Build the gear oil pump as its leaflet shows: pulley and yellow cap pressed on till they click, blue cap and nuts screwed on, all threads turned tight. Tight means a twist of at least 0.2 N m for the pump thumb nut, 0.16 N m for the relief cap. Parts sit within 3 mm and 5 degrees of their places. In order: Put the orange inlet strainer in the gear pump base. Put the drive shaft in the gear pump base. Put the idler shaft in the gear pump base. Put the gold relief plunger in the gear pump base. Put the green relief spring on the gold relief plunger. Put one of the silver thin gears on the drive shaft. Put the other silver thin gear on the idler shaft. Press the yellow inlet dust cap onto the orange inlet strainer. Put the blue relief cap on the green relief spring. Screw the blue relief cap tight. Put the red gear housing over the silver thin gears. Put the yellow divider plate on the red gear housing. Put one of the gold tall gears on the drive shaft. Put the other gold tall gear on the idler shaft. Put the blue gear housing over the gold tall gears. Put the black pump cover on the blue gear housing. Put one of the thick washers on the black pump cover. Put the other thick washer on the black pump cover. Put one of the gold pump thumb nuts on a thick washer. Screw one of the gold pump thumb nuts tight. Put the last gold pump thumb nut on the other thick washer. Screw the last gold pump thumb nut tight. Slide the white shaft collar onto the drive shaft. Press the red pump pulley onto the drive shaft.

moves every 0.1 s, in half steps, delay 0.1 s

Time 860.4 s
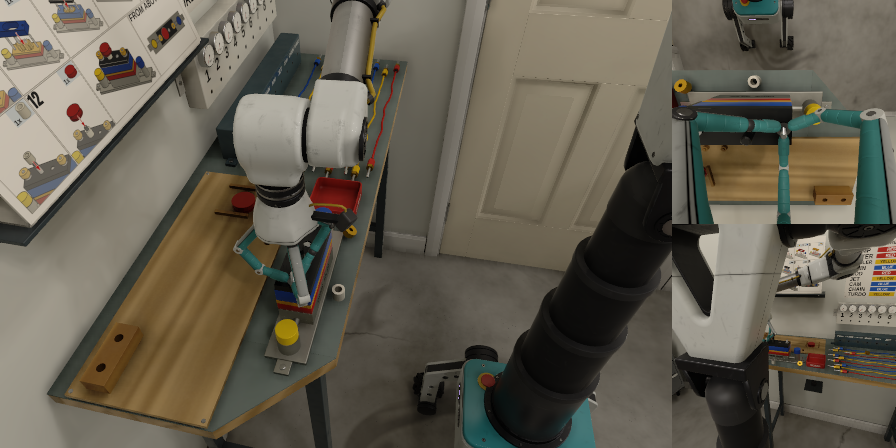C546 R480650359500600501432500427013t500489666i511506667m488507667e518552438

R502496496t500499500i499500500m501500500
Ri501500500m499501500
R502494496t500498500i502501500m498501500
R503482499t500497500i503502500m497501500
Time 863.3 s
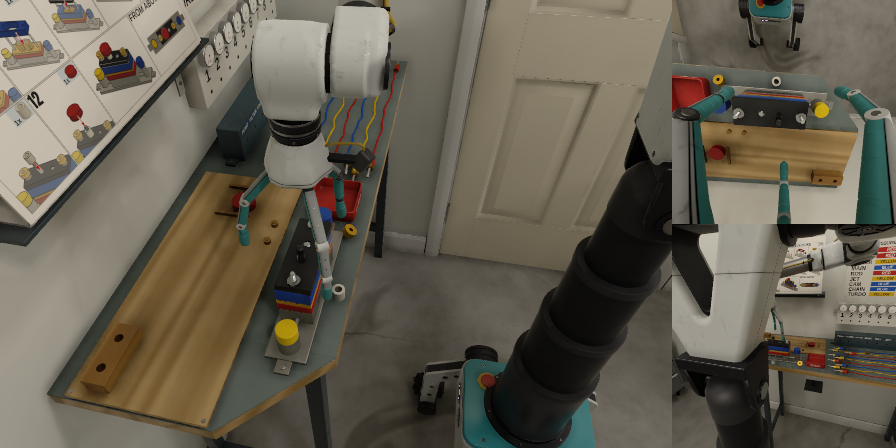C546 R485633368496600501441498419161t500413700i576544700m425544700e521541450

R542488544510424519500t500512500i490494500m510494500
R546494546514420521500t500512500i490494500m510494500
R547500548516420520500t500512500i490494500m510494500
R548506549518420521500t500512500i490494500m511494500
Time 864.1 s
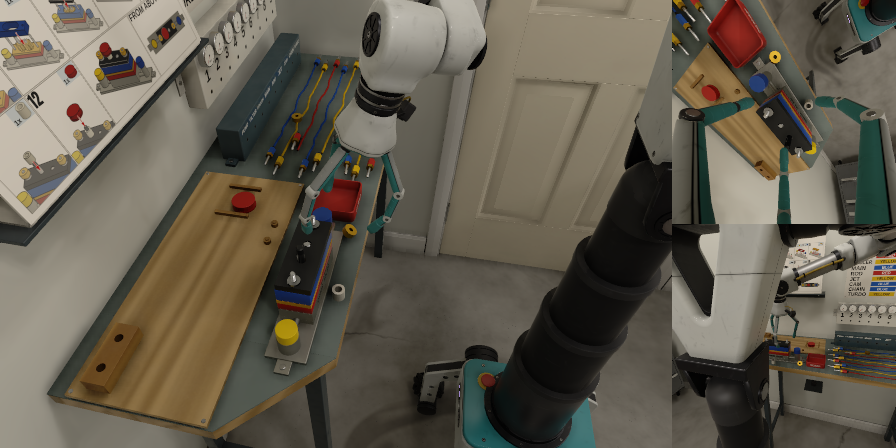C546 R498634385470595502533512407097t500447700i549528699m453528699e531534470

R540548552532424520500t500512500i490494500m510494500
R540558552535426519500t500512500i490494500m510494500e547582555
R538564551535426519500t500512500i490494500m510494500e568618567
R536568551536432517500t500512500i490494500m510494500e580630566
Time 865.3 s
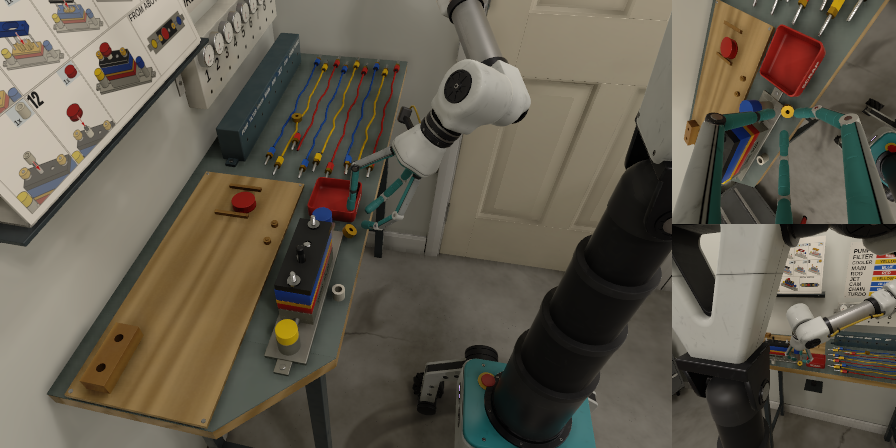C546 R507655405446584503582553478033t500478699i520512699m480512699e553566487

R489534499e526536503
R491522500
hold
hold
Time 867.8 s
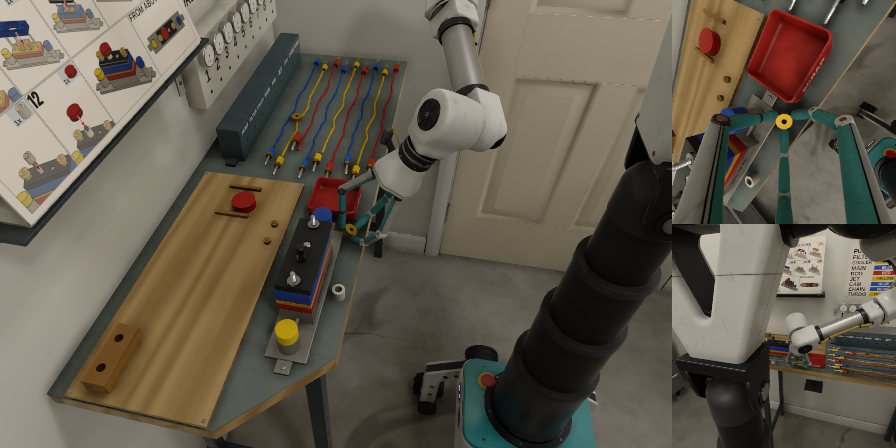C546 R503666405451587507585549480023t500483700i515509699m484510700e552571483

R502496496t500503499i497498499m503497499
R502482496501500498500t500509497i490494496m511493496
R501460494500500496500t500513496i488492495m515492495
R500430491498502492500
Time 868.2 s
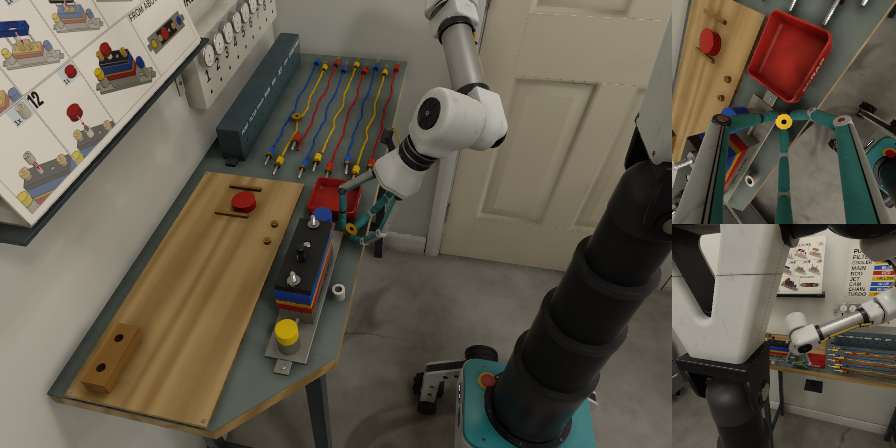C546 R503665405452587508585549480021t500484699i514509699m485509699e552571483

R498406487497502485500
R484386480496502477500t500510497m513491495
R469378469496500470500
R451384457495500463500t500512496i486491494m515490494
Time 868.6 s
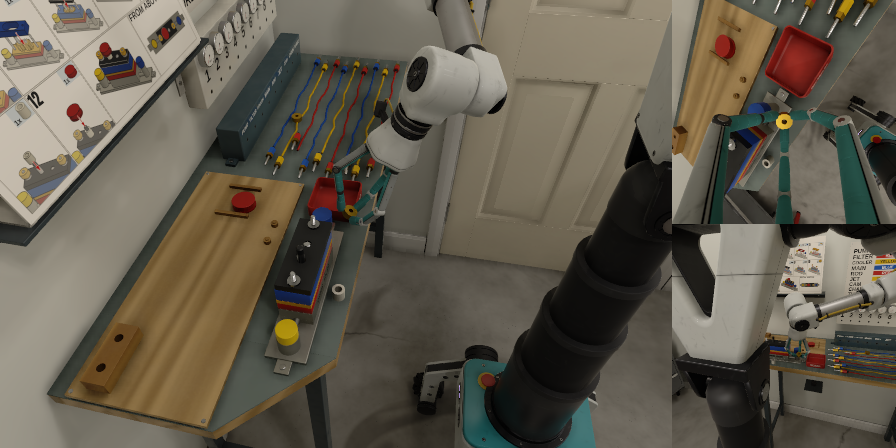C546 R501647402462592506590538478020t500484699i514509699m485509699e546558484

R436396447495498459500t500513495i485490493m517489493
R427424442494498453500t500515495i483489493m518488492
R426452439492498452500
R444484449493500459500t500510497i490492496m512491495
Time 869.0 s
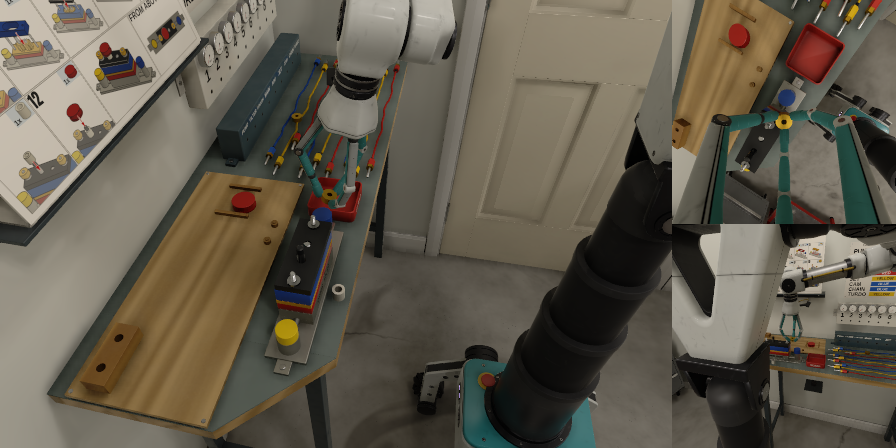C546 R491633393487599503597513478019t500485699i513509699m486509699e534544474

R464506462495500472500
R484512480496500486500
hold
hold
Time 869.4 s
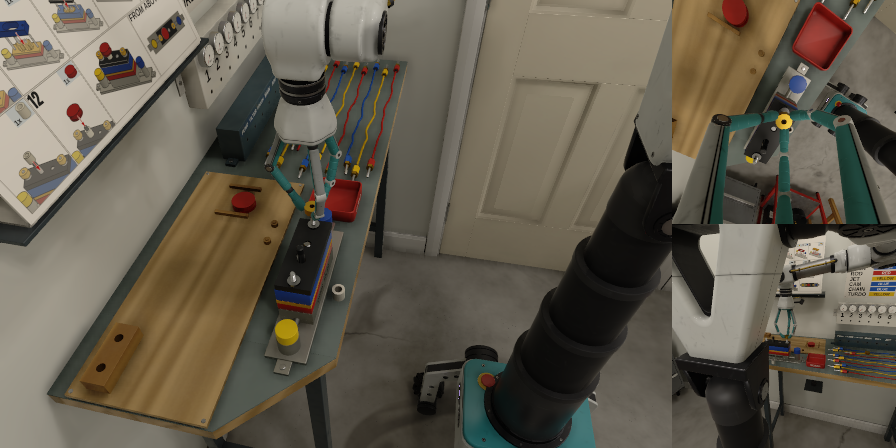C546 R486634388500600500598500478020t500484699i514508699m485509699e530544468

hold
hold
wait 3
R501500498501500498500
R501504498504502497500
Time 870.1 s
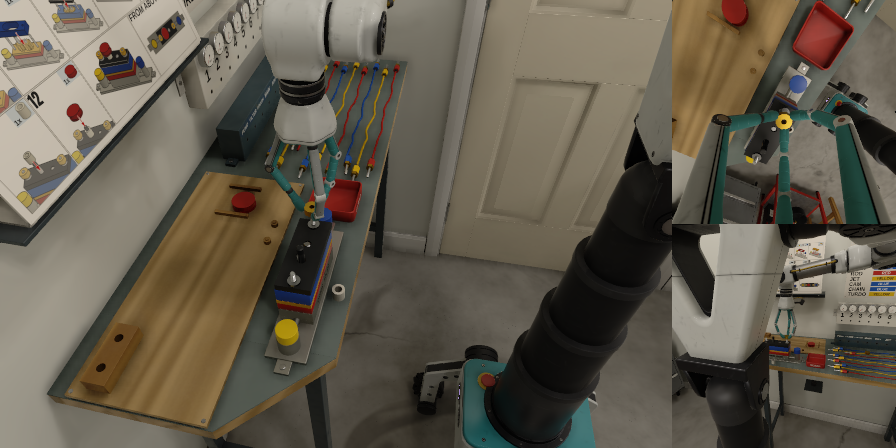C546 R486634389499600500598501478020t500484699i514508699m485509699e530544468

R501508498505502496500
R501510498
R501510498
R502510496e500500500
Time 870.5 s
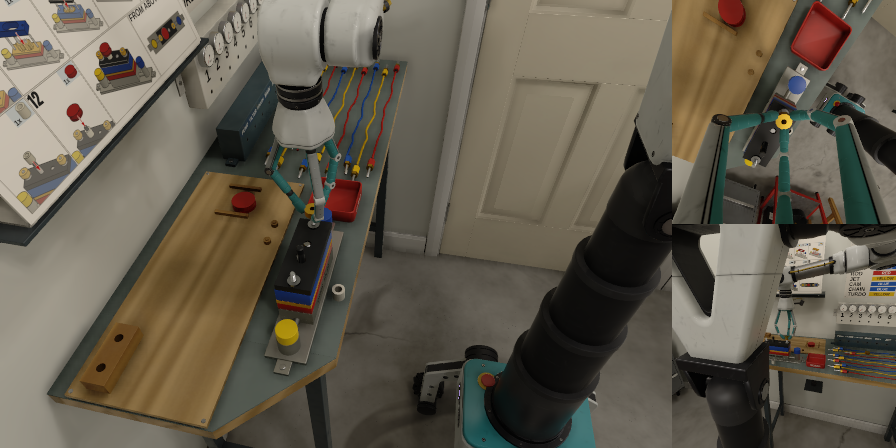C546 R486636389501600501597499477020t500484699i514508699m485509699e529545466

R502510496
R501510498
R501510498
R501512498
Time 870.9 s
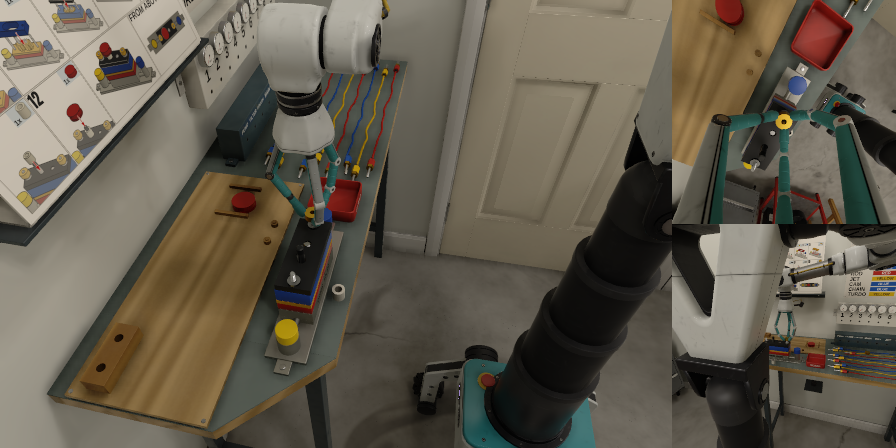C546 R486638389501600502597499477020t500484699i514508699m485509699e529545466

R502508496
Ri490491496
R503502499t500512497i488490495m514490495
Rt500513496i486489494m516489494
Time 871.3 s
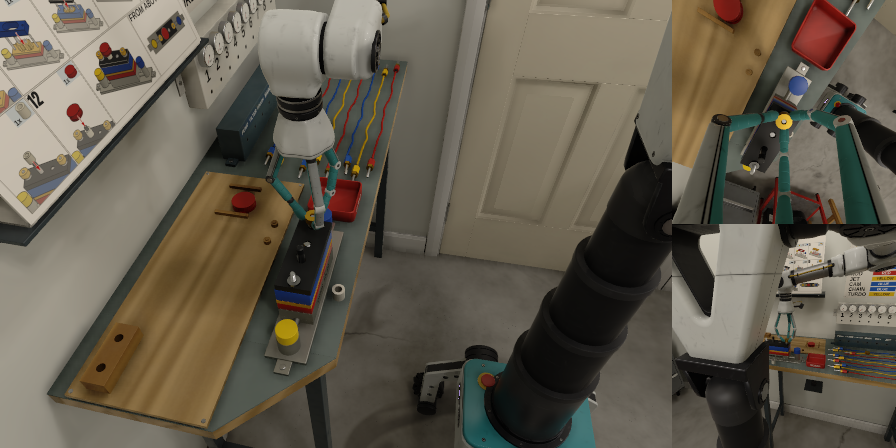C546 R486639389501600501597499477019t500484699i513508699m485509699e529546466

Rt500515495i484488493m518488493
hold
R501498498
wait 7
R501500498502514501500t500512496i488489495m515489494
R501502498502532501500t500510497i490490496m512491495
R501502498502558501500t500511497m513490495
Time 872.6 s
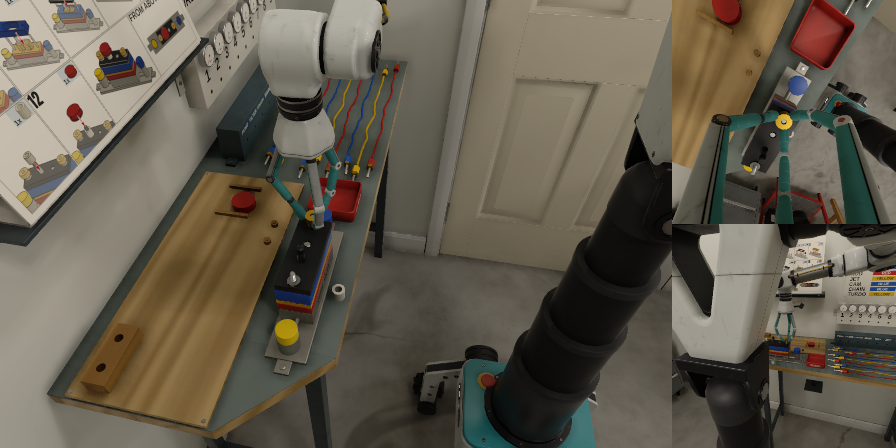C546 R486639388501600502595499470020t500484699i514508699m486509699e529546465

R503502499500580500500t500513496i486490494m514488494
R502502501499604502500t500514495i484489493m516487493
R503502499499622502500t500515495i483489493m517487493e510522510
R503502499501634503500
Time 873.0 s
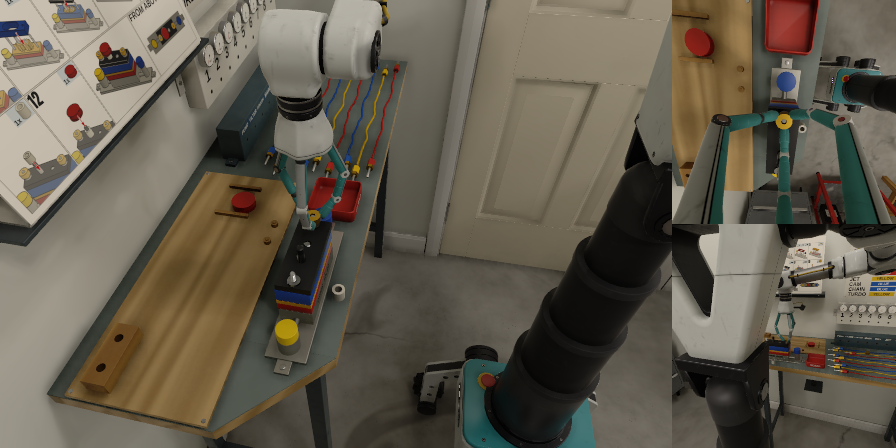C546 R486639388501600501566500425019t500484699i514507699m486509699e530549466

R503502499499638502500i483489493
R503502499499638502500e510524508
R503502499500638500500
R503502499500638500500
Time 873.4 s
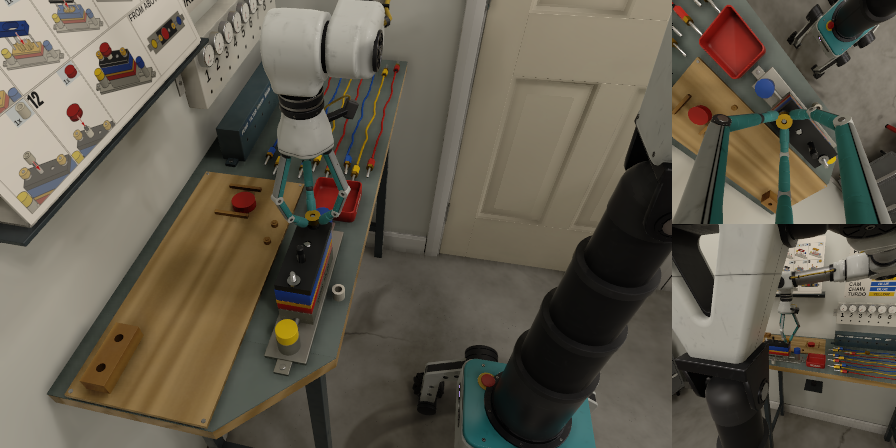C546 R486640388500600500502500400019t500484699i514507699m486509699e531552467

R503502499500640500500
R503502499500640500500i482490493m516486493e510526503
R504502497500640500500
R502502496500638500500
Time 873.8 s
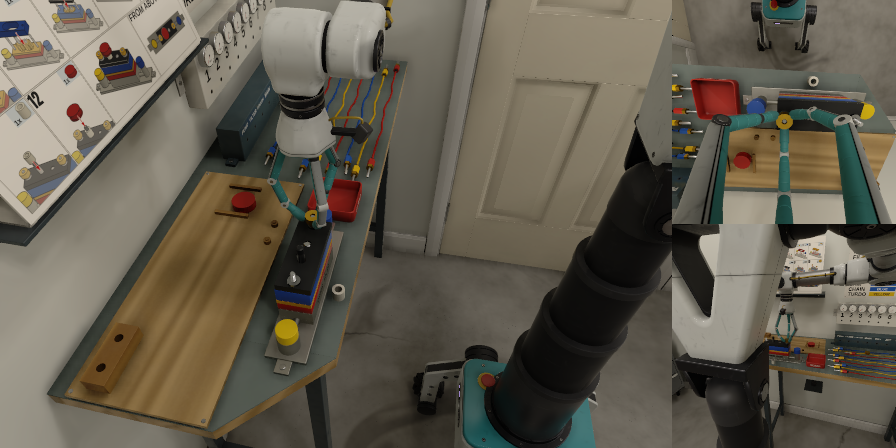C546 R486640389500600499428500430019t500485699i515508699m486508699e532557468

R502502496500638500500
R501502498500638500500e509528500
R501502498500640500500
R502502496500640500500
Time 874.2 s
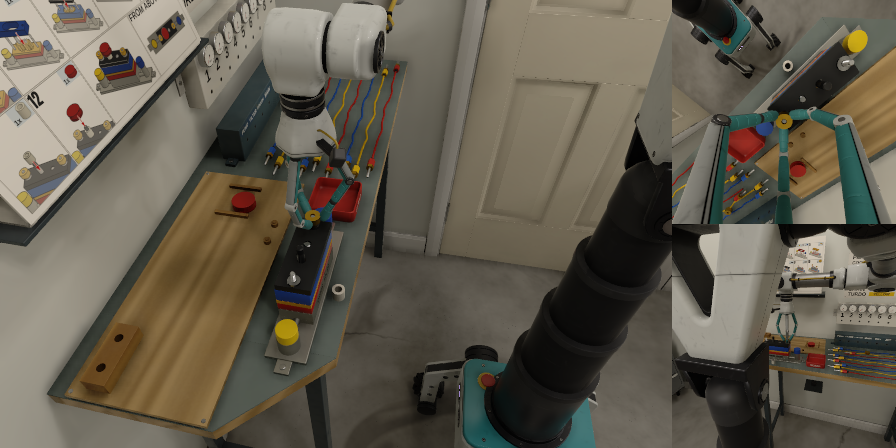C546 R486640389500600499401500514019t500484699i514507699m486508699e534562467

R502502496500640500500
R501502498500638500500e510532494
R501502498500638500500m517489493
R501502498500638500500
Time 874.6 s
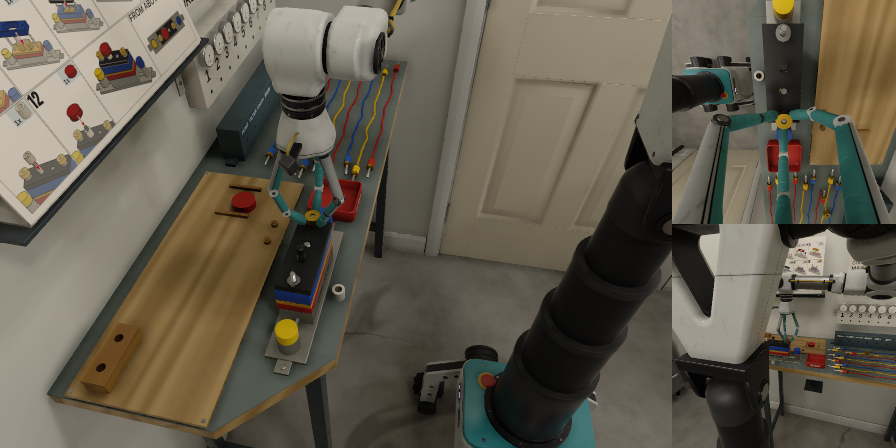C546 R486640389500600500442500582019t500484699i514507699m486508699e535568466

R501502498500632500500
R501502498502594501500e507524495
R501502498502550501500
hold
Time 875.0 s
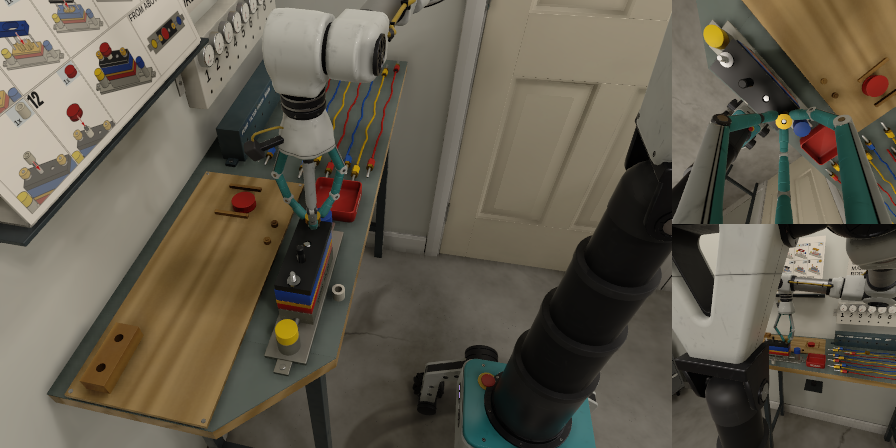C546 R486640388499600500498500600019t500484699i514507699m486508699e537572465

hold
R501502498500502500500
hold
hold
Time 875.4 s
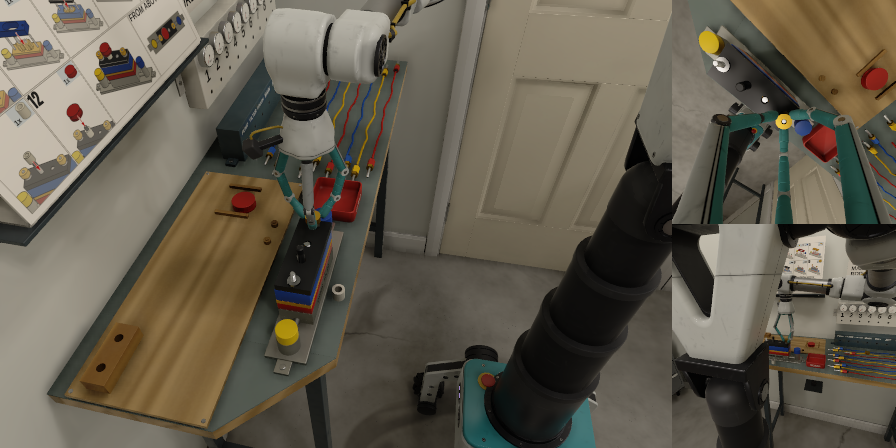C546 R486640388499600500500500600019t500484699i514508699m486508699e537572465

R501498498
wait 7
Rt500514496i482491494m516488494
R501500498500498500500t500507498i491496497m508494497
R501502498500492500500t500499500i501500500m500501500
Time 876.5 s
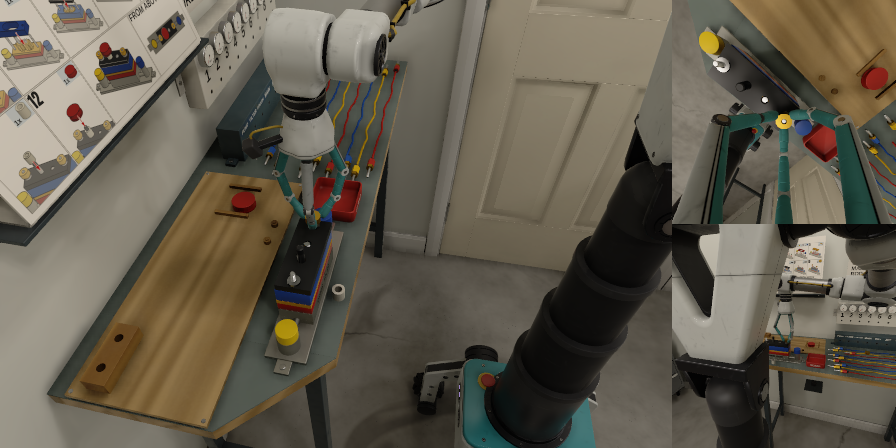C546 R486640388499600500500500600020t500484699i514508699m485508699e537572465

R501502498500480500500i501500500m499501500
R501502498500460500500t500499500i502501500m499501500
R501500498500424500500t500498500i502501500m499501500
R503500499500390500500t500497500i503501500m498501500
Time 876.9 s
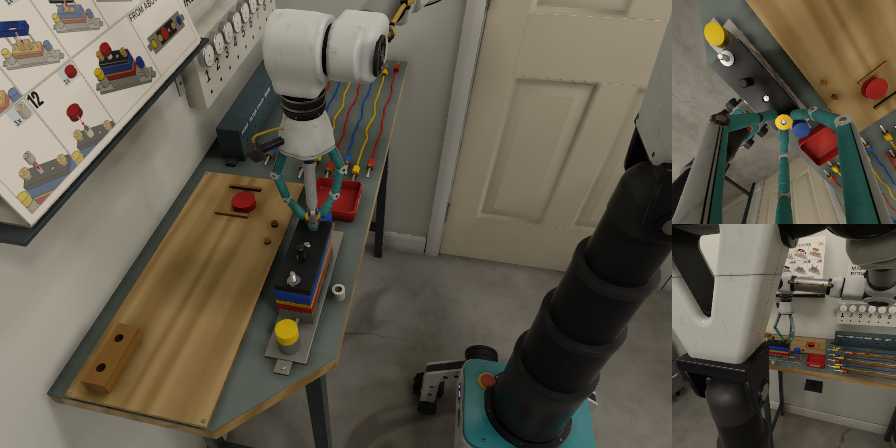C546 R486640389499600500486500599024t500482699i516509699m484510699e537572465

R504498497500366500500t500492500i506503500m495503500e490462510
R502498496500358500500t500494500m495503500
R502496496500354500500i504503500m496502500
R501498498500354500500
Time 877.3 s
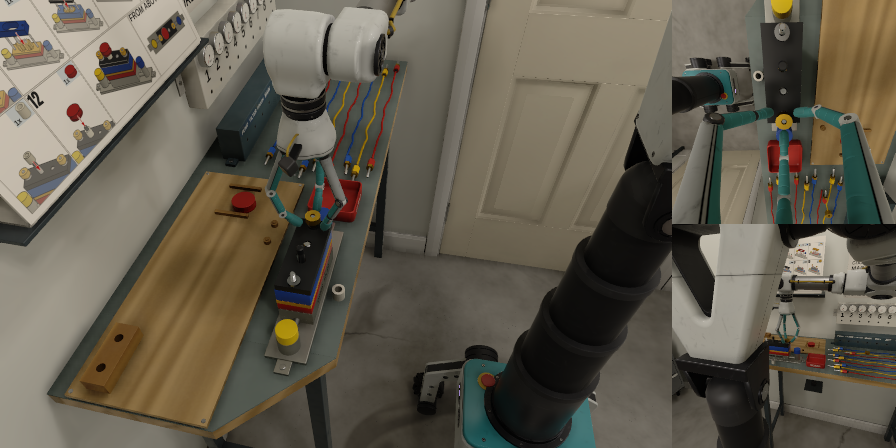C546 R486640389500600500415500553037t500474699i522512699m479513699e535565467

R502496496500354500500e492466507
R501498498500354500500
R502498496500354500500
R502498496500354500500e492468502
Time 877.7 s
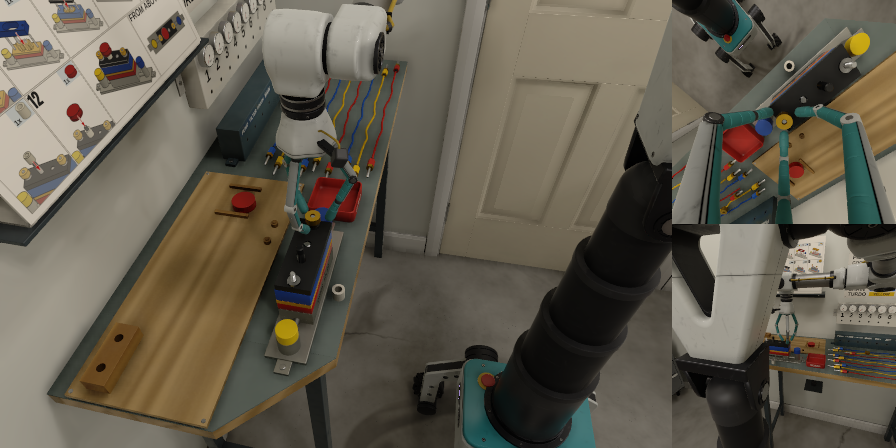C546 R486640389500600499405500469038t500474699i523513699m478513699e533560468

R502498496500354500500
R501496498500354500500
R502498496500354500500
R501498498500354500500e493472501
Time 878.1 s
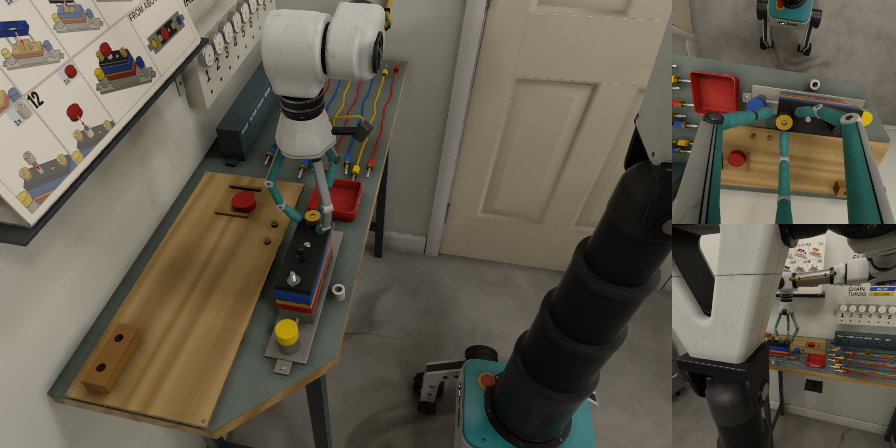C546 R486640389501600499461500408038t500474699i523513699m478513699e532555467

R502498496500354500500
R501498498500354500500
R501498498500354500500
R501498498500354500500e496476500
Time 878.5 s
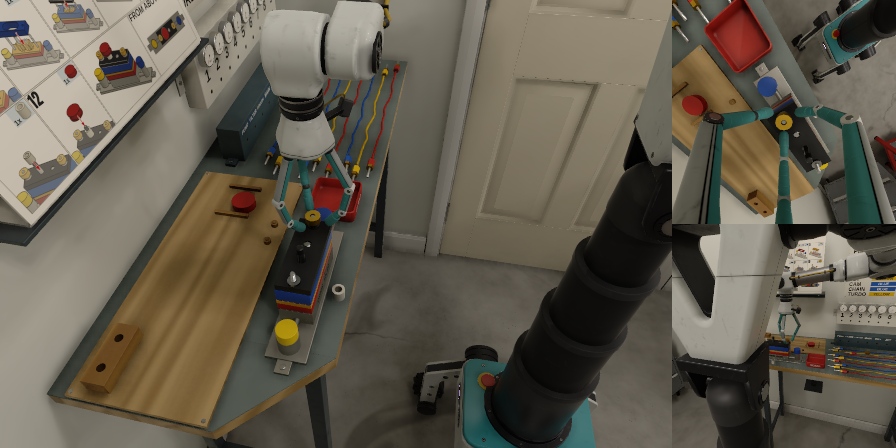C546 R486640389501600500545499411038t500474699i523513699m478513699e530551467

R502498496500354500500
R502498496500354500500
R502498496499354502500e496472500
R501498498499354502500
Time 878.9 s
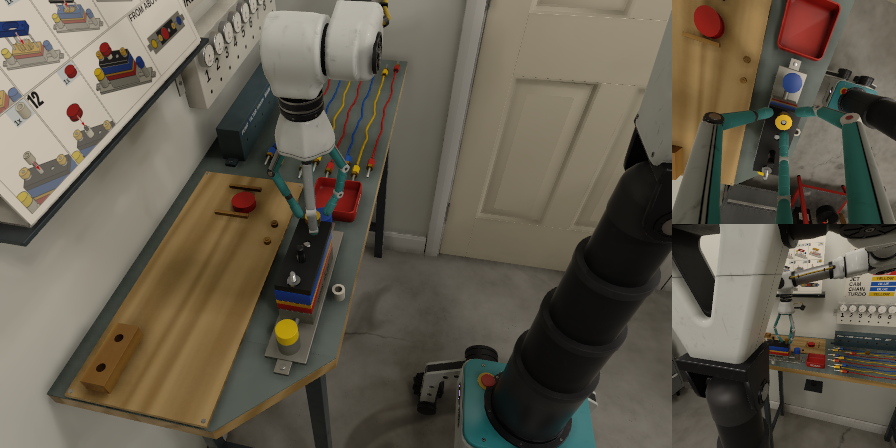C546 R486640388501600500597499476038t500474699i523513699m478513699e529547466

R503498499500354500500
R502498496500354500500
R502498496500354500500
R502498496500360500500
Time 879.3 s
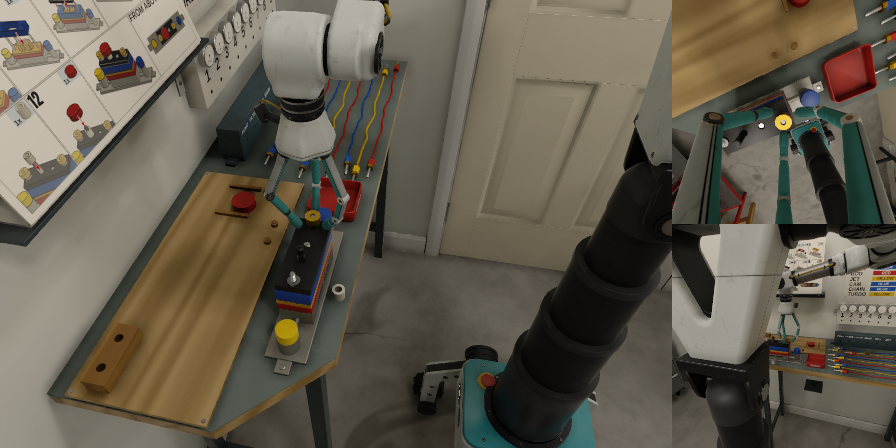C546 R486640389500600501587499549038t500474699i523513699m478513699e529544466

R501498498500400500500e498484499
R503498499
hold
hold
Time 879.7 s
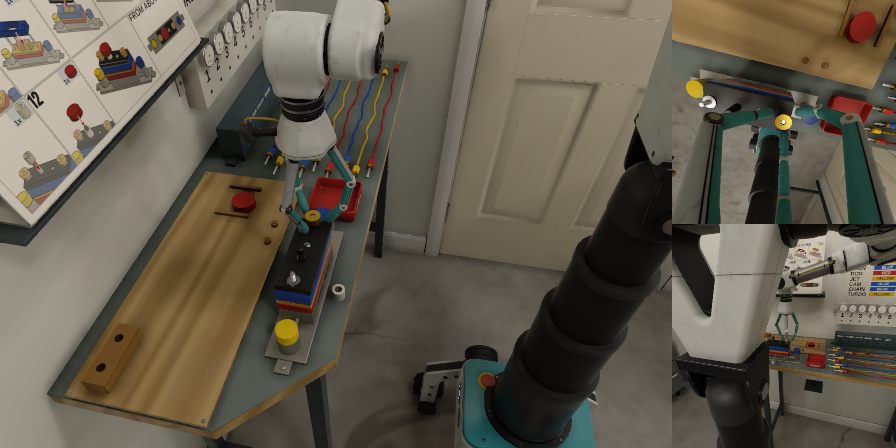C546 R486640389500600501549499587038t500474699i523513699m478513699e528541466

hold
R502498496499504502500t500502500i498499500m502499500
R500498496499510502500t500508500i494496500m507496500
R502498496500524500500t500511500i490495500m510494500
R501498498500542500500t500510500i491495500
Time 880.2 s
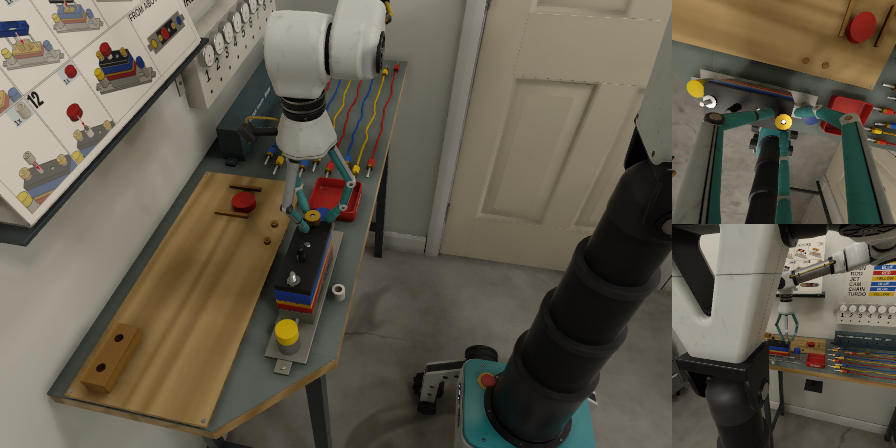C546 R486640388500600500552500586029t500479699i519511699m482510699e528541466

R502498496500568500500t500503499i495497499m505497499
R501498498502592501500t500508497i490494496m510493496
R501500498502612501500t500513495i483491493m517488492
R501498498500626500500t500514495e504516505
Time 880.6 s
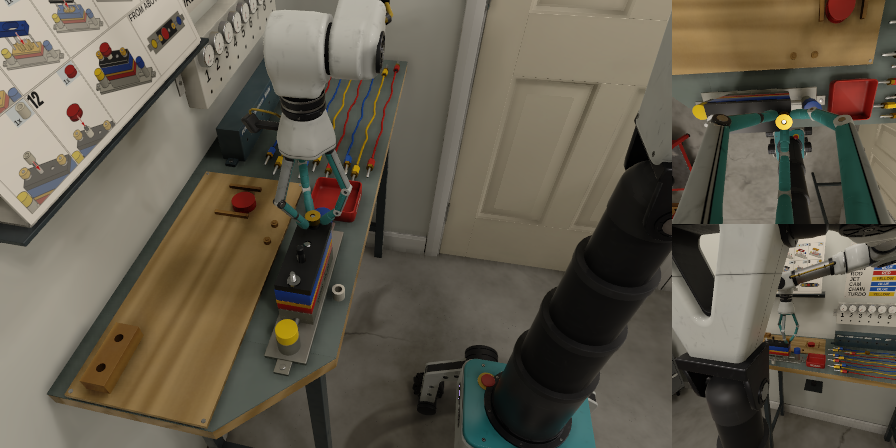C546 R486640388500600500577500564021t500483699i515508699m486509699e529543466

R502498496500632500500t500513495
R501498498500636500500m515488493
R501498498500636500500m515487493
R501498498500636500500e505518503
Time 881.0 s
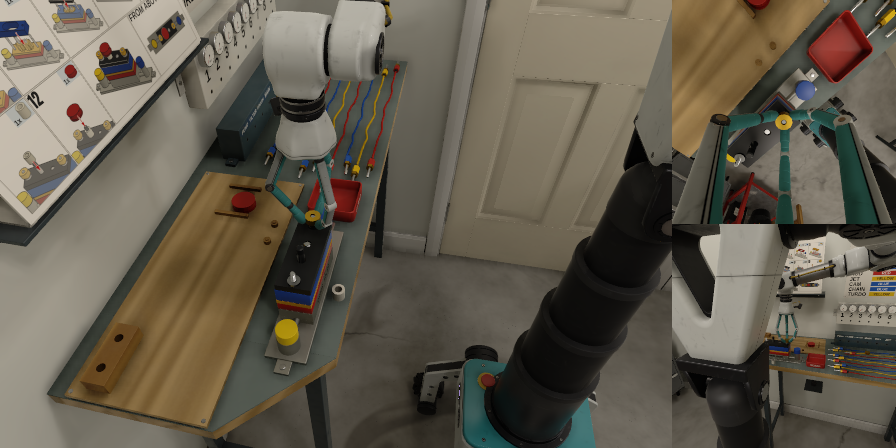C546 R486640388500600500599500484019t500484698i514508699m487509699e529547467

R501498498502636501500
R501498498502636501500
R502498496502638501500
R501498498500638500500e507524504
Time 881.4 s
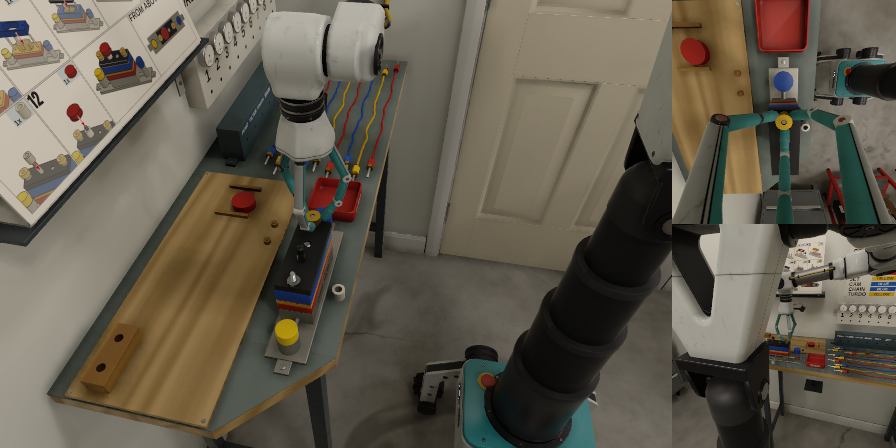C546 R486640388500600501557500418019t500484698i514508699m487509699e530551467

R501498498500638500500
R501498498500636500500m514486493
R501498498500636500500
R501498498500636500500e509522505
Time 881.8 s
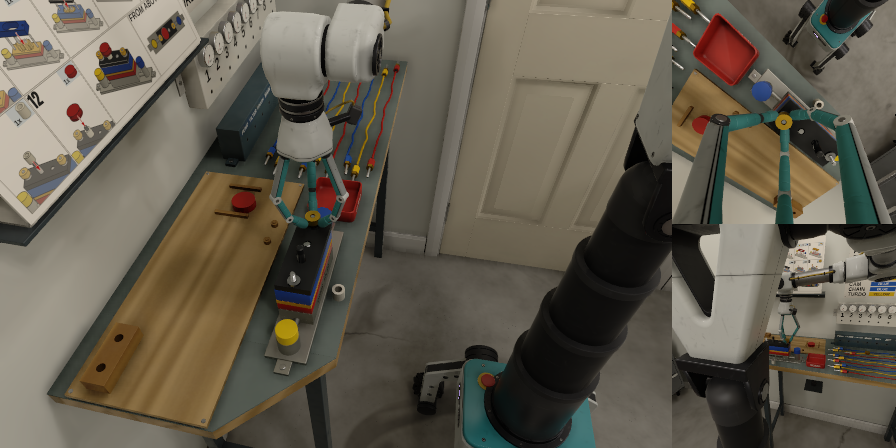C546 R486640388501600500480500402019t500484698i514508699m487508699e531555467

R501498498500636500500
R501498498502636501500
R504498497502636501500
R504498497500638500500e509526500
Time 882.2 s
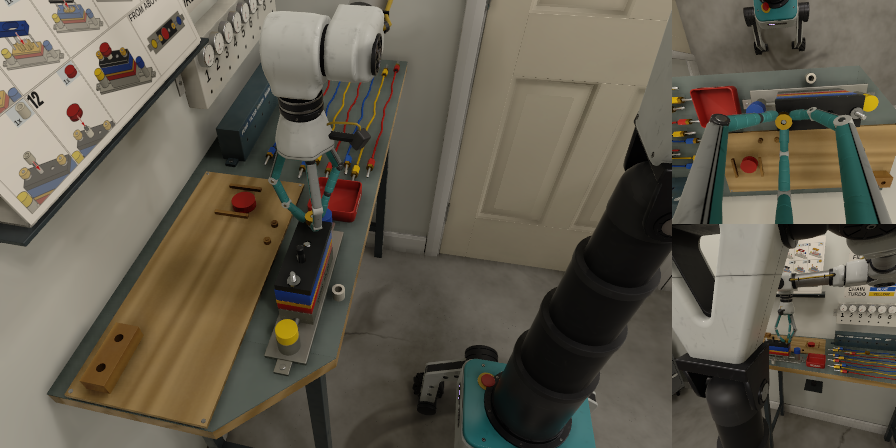C546 R486640388501600500421500439019t500484698i514508699m487508699e532558467

R504498497500638500500
R504498497500636500500
R504498497500636500500
R502498496500636500500e510528499
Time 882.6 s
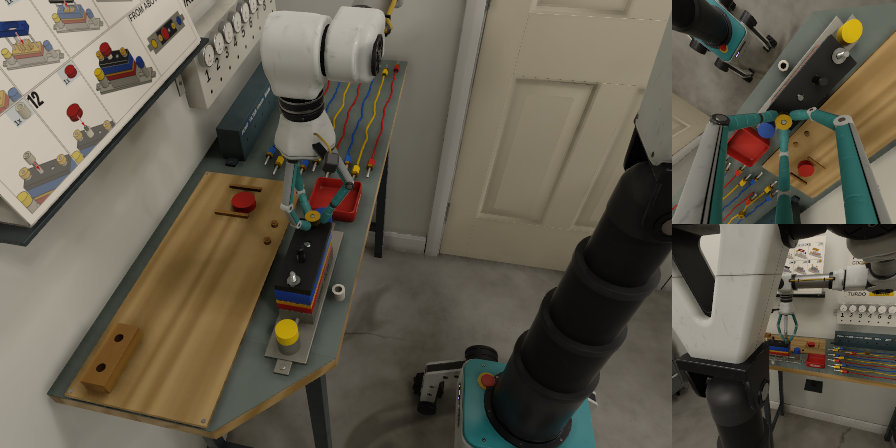C546 R486641388500600500401500515019t500484698i514508699m486508699e534563467

R502498496500636500500
R502496496500636500500
R502498496500636500500
R502498496500630500500e510530494
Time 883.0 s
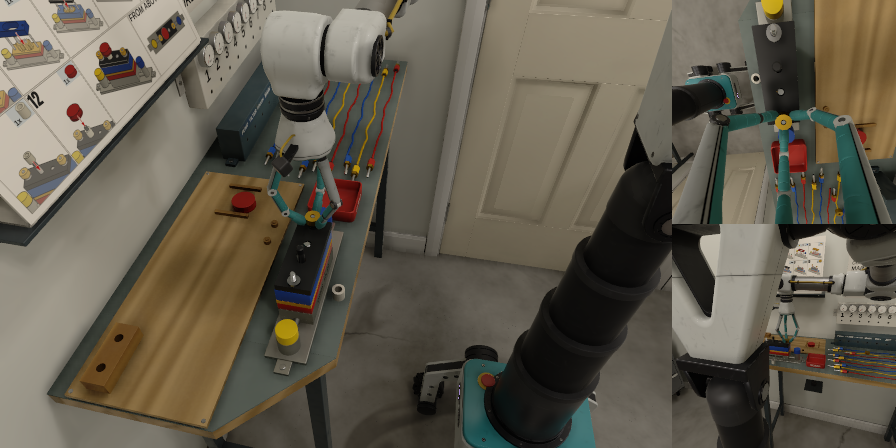C546 R486641389500600499442501581019t500484698i514508699m486508699e535569466

R502498496500592500500i485490494m514486493
hold
R502496496502516501500
hold
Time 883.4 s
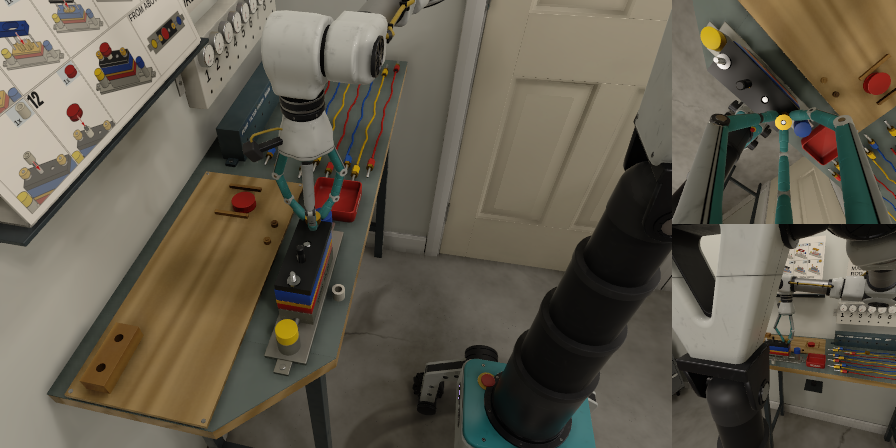C546 R486641389500600499498501600019t500484698i514508699m486508699e537573465

hold
hold
R502498496500496500500t500509497i489493495m511489495
R502498496500492500500t500503499i496497498m504496498
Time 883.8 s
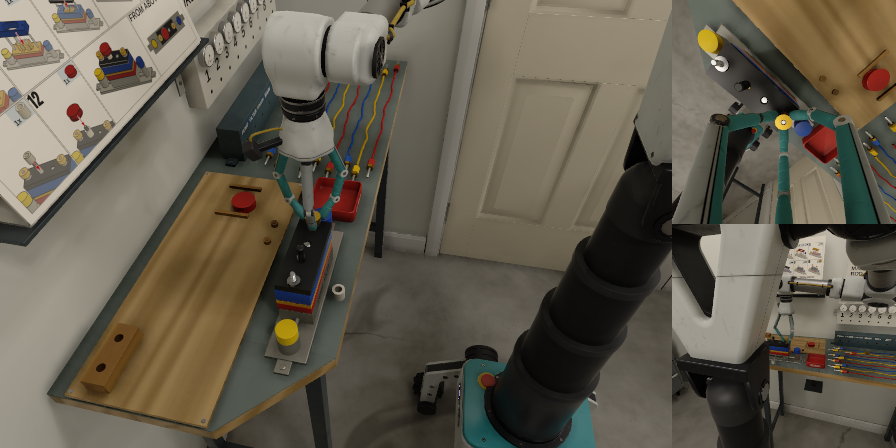C546 R486641389500600500499500600019t500484698i514508699m486508699e537573465

R502498496500480500500t500499500i501500500m499500500
R502498496500462500500t500499500i501501500m499501500
R502498496500424500500t500498500i502500500m499501500
R502498496500390500500t500498500i502500500m498501500
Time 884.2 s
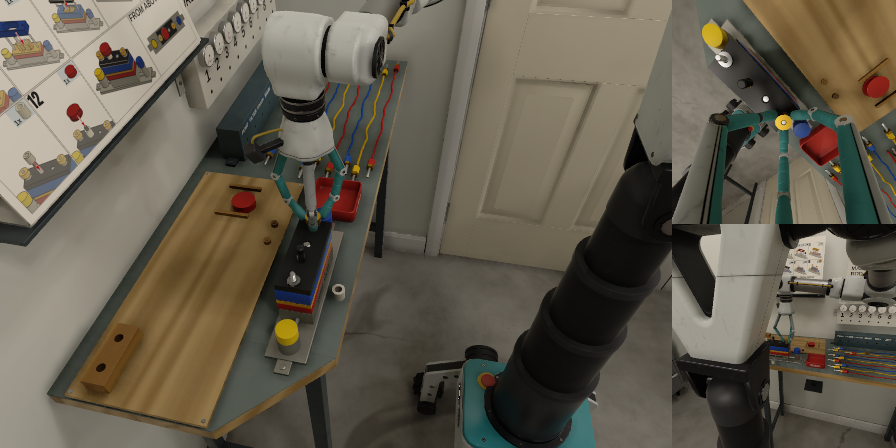C546 R486641388500600500484500599023t500482698i515510699m484509699e536571465

R501496498500366500500t500494500i505502500m495503500e492464511
R501496498500358500500i505503500m495503500
R501498498500356500500t500495501i505503501m496503501
R501498498500354500500m498502500e490464506
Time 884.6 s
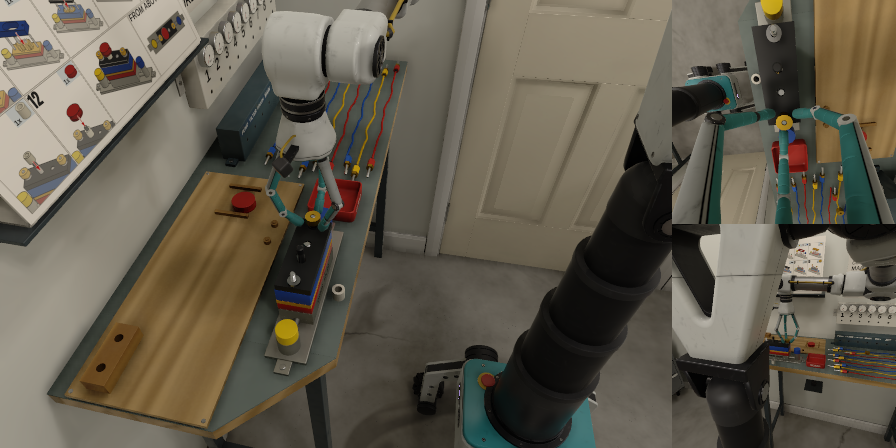C546 R486640388500600500420500560034t500476698i520512699m479512699e534566466

R501498498500354500500
R501498498500354500500
R504498497500354500500
R502496496500354500500e492468502
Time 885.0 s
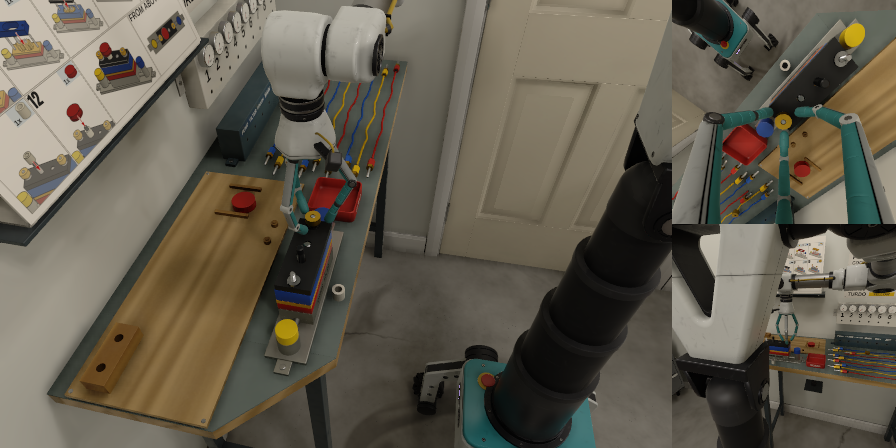C546 R486641388500600500402500479038t500474699i522513700m478513699e533560467

R502496496500354500500
R501496498500354500500
R502498496500354500500
R501498498502354501500e493472501
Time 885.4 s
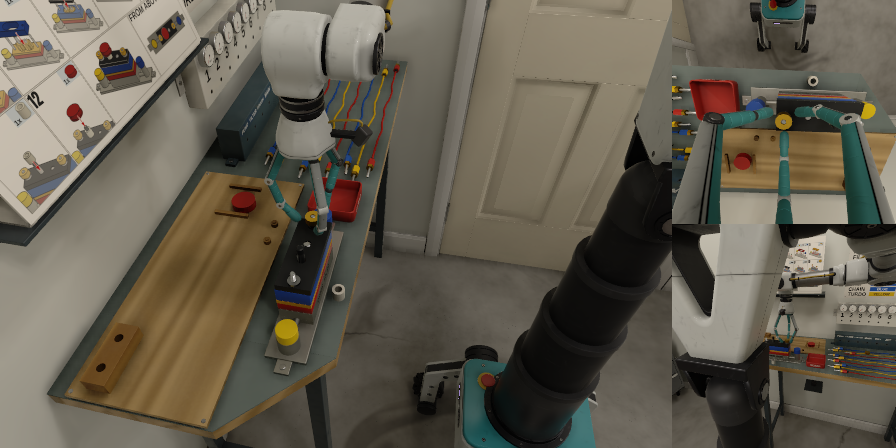C546 R486640388500600500443500418038t500474699i522513700m478513699e532556467

R501498498502354501500
R502498496500354500500
R504498497500354500500e494472499
R504498497500354500500
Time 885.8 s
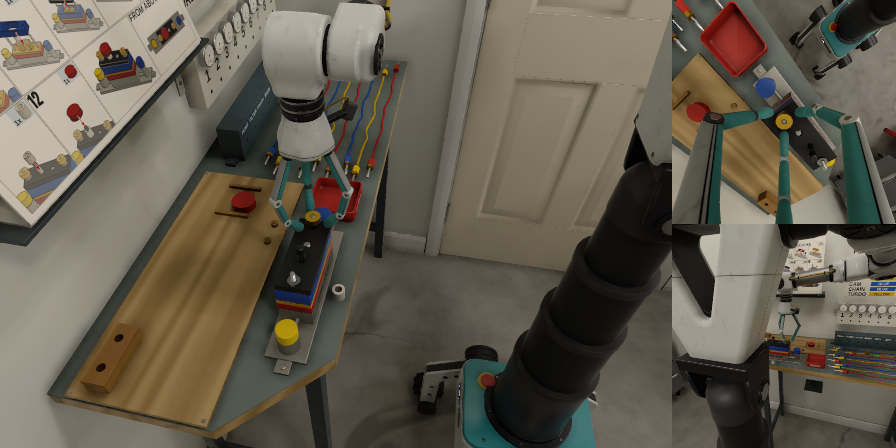C546 R486640388500600500536500407038t500474699i522513700m478513699e530551467

R501496498502354501500
R501498498500356500500
R501498498500356500500
R501498498500354500500e497478501
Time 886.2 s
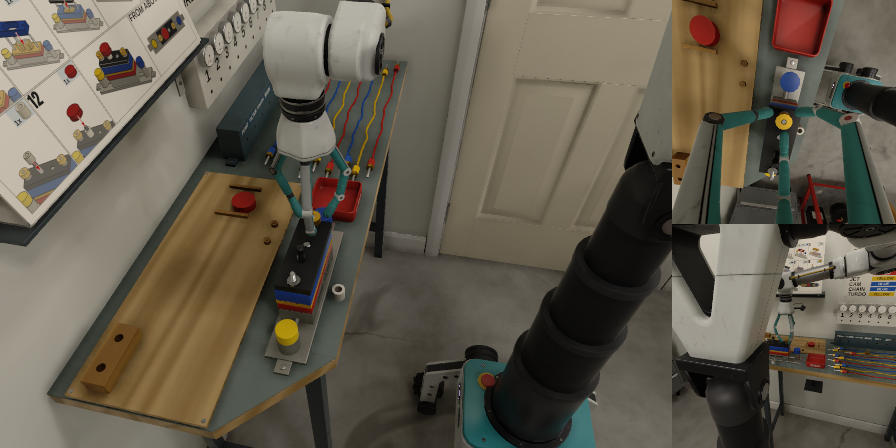C546 R486640388500600500594500466038t500474699i522513700m478513699e529547467

R502498496500354500500
R502496496500354500500
R504498497500354500500e496478498
R501498498500362500500
